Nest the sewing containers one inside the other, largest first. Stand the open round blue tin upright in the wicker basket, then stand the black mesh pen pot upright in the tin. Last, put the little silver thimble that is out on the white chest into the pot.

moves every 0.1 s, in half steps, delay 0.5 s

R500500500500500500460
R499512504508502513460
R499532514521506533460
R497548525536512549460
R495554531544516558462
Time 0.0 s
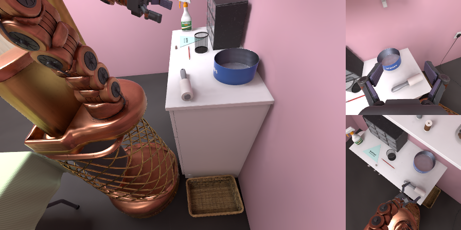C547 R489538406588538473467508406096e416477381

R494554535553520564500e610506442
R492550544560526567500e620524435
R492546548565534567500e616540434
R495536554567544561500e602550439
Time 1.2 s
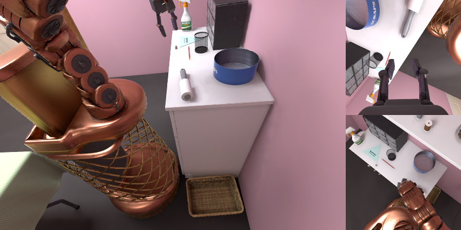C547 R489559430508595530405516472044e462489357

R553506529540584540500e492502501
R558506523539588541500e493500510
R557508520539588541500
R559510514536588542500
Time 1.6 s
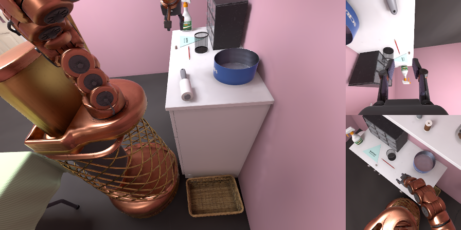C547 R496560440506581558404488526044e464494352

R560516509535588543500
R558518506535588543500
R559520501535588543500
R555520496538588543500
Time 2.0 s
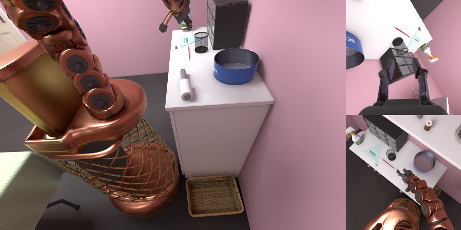C547 R508561445524567570443452566044e463493355

R554522495538588543500
R548524493538588543500
R546524494541586542500
R543526492542586541500
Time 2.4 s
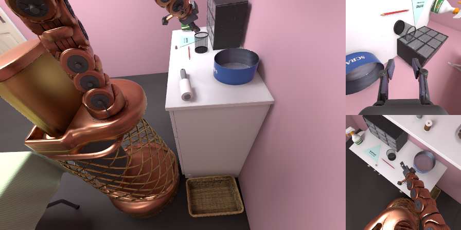C547 R520564447546562564506426567044e462489368

R542528494543586539500
R532524497541578535500
R526522495537568530500
R524522495534560525500
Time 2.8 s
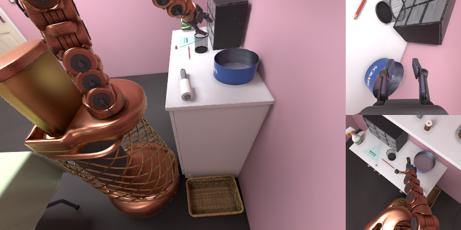C547 R531569446561563547561424523044e462487385

R524518498532556521500
R521516498533552519500e479528579
R520518500531550518500e489534566
R520520497533552519500e494538558
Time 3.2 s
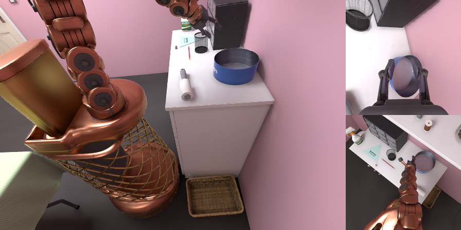C547 R538574444566569531575444464044e460487404

R520518500535554521500e493544557
R520520497536556519500e497548548
R522532501530546517500e513546532
R524540505523534512500
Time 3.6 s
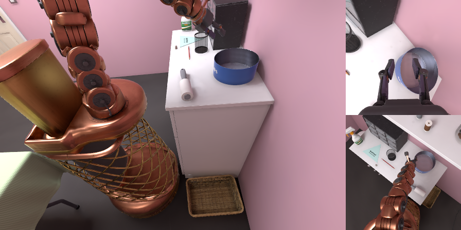C547 R543578444565572522560467427044e457493421

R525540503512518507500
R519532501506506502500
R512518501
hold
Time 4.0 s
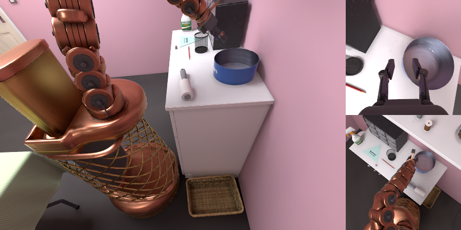C547 R547583444562577515531493405044e456503431

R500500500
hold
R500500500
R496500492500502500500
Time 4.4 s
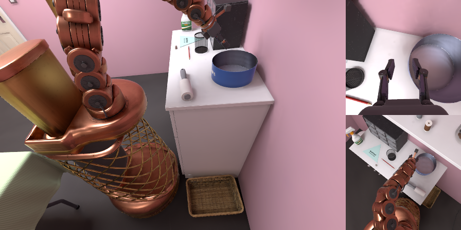C547 R551590444561578514523500403044e463507432

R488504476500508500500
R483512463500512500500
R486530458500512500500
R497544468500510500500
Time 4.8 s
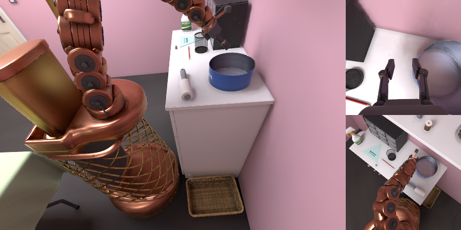C547 R551590444561578515523500403044e463507432

R509552484
R515548496
R513538499
R508526499
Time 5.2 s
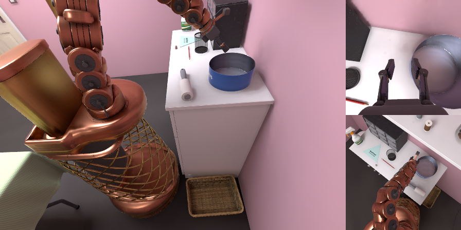C547 R549593438562577511517500401044e463506430

hold
hold
hold
R500500500500500500460
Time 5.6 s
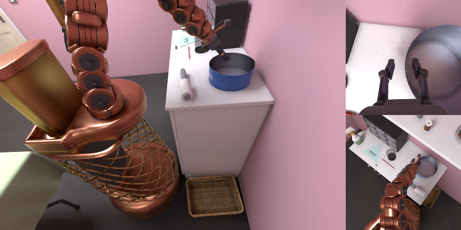C547 R551602436562578510515501401044e474507425

R500500500500500500460
R500500500500500500460
R500498500500500500460
hold
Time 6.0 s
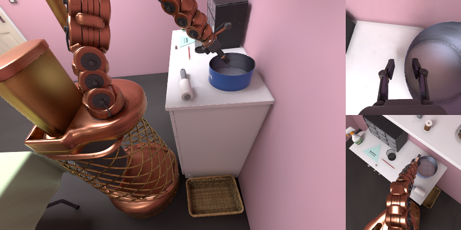C547 R551604436562578509515500401044e477507423

hold
hold
hold
hold
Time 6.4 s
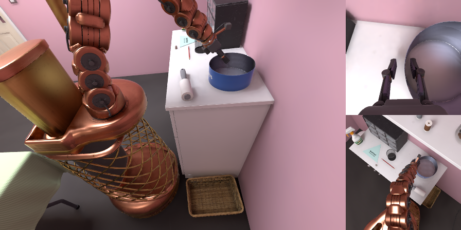C547 R551604436562578509515500401026e476507423

hold
R502494501
R502482501
R498470499
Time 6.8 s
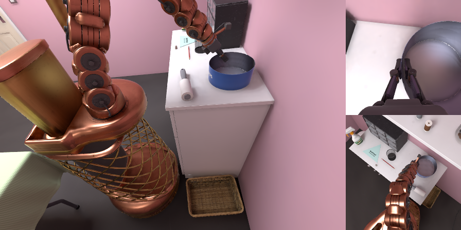C547 R551604436562578509514500401006e476507423

R498454496
R498444496
R491440496
R484436495
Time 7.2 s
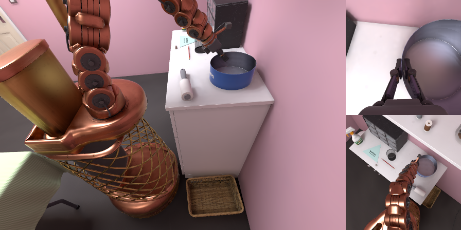C547 R552602437562578510514501401005e474507425

R478444496
R478458496
R484474498
R493488500
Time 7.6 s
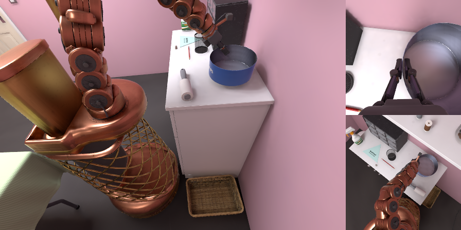C547 R551592436562578510514501401006e463507431

hold
R498498499496500499500
hold
hold
